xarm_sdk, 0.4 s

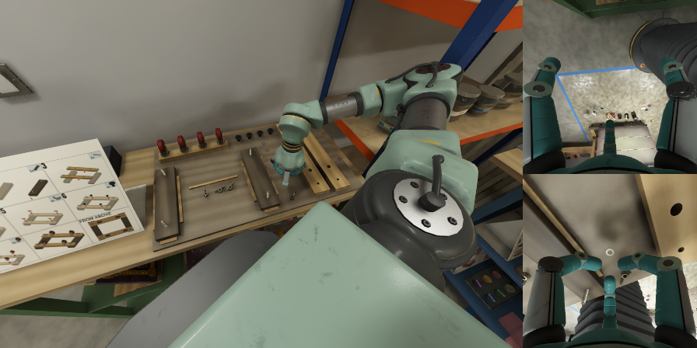R 319 -390 60, 0 0 -100, -99 -10 0, 26, tips 0 -21 133, 18 10 132, -18 11 133. L 346 395 282, 0 0 -100, 0 -100 0, 142, tips 0 82 147, 71 -41 147, -71 -41 147. Base. Head -42 52. Camera 79 -51 599, 45 -42 -79, -68 -74 0
right.set_servo_cartesian([318.9, -390.3, 59.6, -179.7, 0.1, -84.2])
right.set_gripper_position(155)
right.move_thumb(0.0, -21.1, 132.6)
right.move_index(18.3, 10.3, 132.4)
right.move_middle(-18.0, 10.5, 132.5)
left.set_servo_cartesian([346.4, 395.3, 282.0, 179.9, 0.1, 0.0])
left.set_gripper_position(850)
left.move_thumb(0.0, 82.0, 146.6)
left.move_index(71.1, -41.1, 146.5)
left.move_middle(-71.1, -41.0, 146.5)
base.move(0.0, 0.0, 0.0)
head.move(-42.5, 52.0)

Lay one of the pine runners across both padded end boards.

right.set_servo_cartesian([318.8, -390.5, 62.7, -179.9, 0.1, -84.2])
right.set_gripper_position(172)
right.move_thumb(0.0, -23.1, 134.6)
right.move_index(20.3, 11.3, 134.4)
right.move_middle(-20.0, 11.5, 134.5)
left.set_servo_cartesian([346.8, 395.3, 281.8, 179.9, 0.1, 0.0])
base.move(0.1, 0.2, 0.0)
